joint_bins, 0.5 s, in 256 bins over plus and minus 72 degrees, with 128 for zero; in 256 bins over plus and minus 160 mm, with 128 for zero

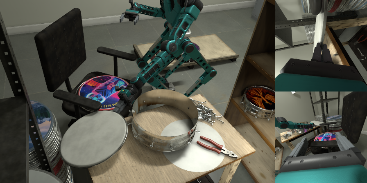R joints -15 16 -3 129 -100 51 -58, 378 -72 779, 53 84 -7, 85 -53 2, 94. L joints 43 29 -15 20 103 17 11, 637 614 614, 73 62 -28, -39 4 -92, 9. Torso joints 20. Camera 852 1585 1628, -24 -71 -66, -95 30 3

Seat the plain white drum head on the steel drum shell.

128 128 128 128 128 128 128 255 131 127 127 124 125 132 129 1 128
